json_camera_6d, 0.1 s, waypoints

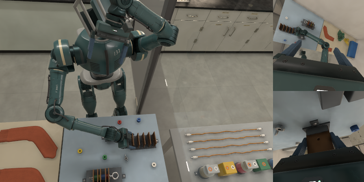R -24 315 1128, 57 38 73, -11 -84 53, 75. L -114 -123 668, -30 87 38, -88 -9 -47, 110. Base. Camera 1153, 12 -55 -83
{"right": {"position": [-0.024, 0.315, 1.128], "rotation": [-0.816, 0.381, 0.435, -0.111, -0.842, 0.528], "gripper": 0.075}, "left": {"position": [-0.114, -0.123, 0.668], "rotation": [0.371, 0.476, -0.797, -0.880, -0.095, -0.466], "gripper": 0.110}, "base": [0.000, 0.000, 0.000]}

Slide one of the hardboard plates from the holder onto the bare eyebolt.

{"right": {"position": [-0.022, 0.306, 1.115], "rotation": [-0.814, 0.380, 0.439, -0.111, -0.844, 0.525], "gripper": 0.066}, "left": {"position": [-0.113, -0.123, 0.668], "rotation": [0.373, 0.469, -0.800, -0.879, -0.099, -0.467], "gripper": 0.110}, "base": [0.000, 0.000, 0.000]}
